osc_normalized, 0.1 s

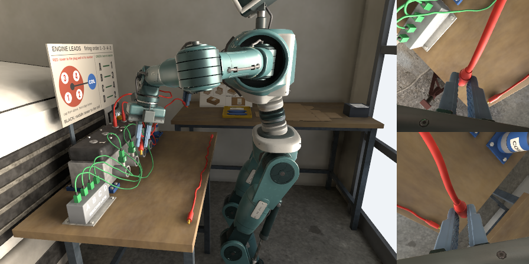R 380 -345 218, 20 -17 -96, 77 -58 26, 14. L 408 294 223, 19 13 -97, -82 -53 -23, 14. Base. Camera 117 1041 512, 13 -94 -31, -99 -13 -2

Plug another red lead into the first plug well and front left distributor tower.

[0.076, 0.038, 0.041, 0.084, -0.061, -0.048, 0.99, 0.102, -0.056, 0.051, -0.081, -0.048, 0.058, 0.99, 0.000, 0.000, 0.000]
